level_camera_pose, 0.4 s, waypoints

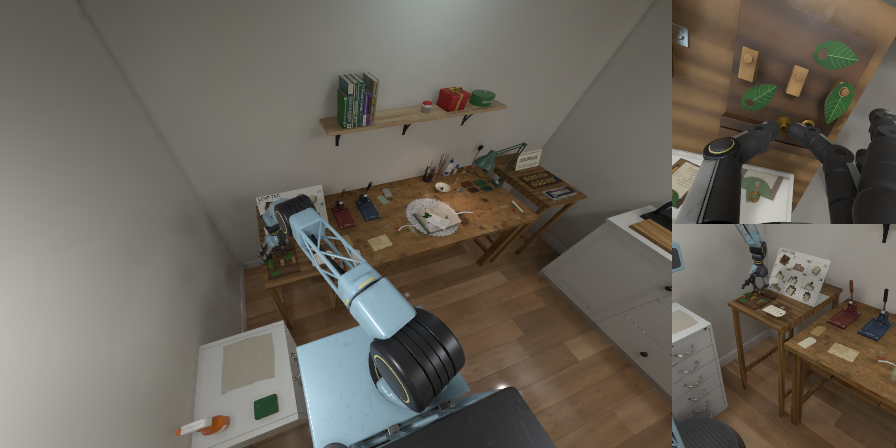R -343 1129 773, -2 100 -1, -85 -2 -53, 9, tips 0 -18 176, 30 114 166, 0 14 179, -30 114 165. Base. Camera 2041, 0 75 66, 100 0 0
R414782443498600499415498447009t500500500i500500500m500500500r500500500 B500500500

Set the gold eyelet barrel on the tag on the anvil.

R452776447500600500408500461000t500503499m500495498
